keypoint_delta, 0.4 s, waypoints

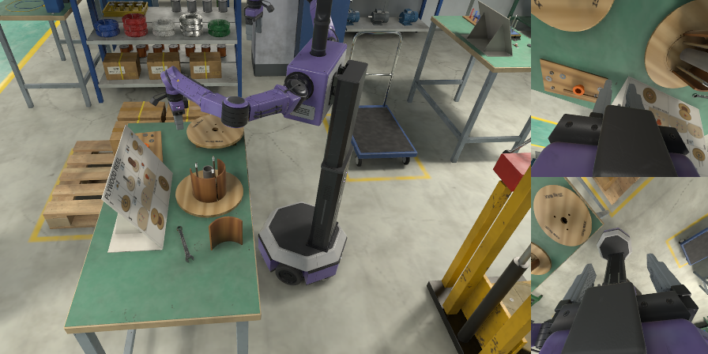R -31 685 1816, 0 100 0, 39 0 92, 94. L -332 903 1361, 0 100 0, 36 0 -93, 28. Base. Camera 1981, 2 66 75, 100 -3 0

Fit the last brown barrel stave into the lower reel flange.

R502500500499499501499499501 L500499501500500500500500500 B531503633
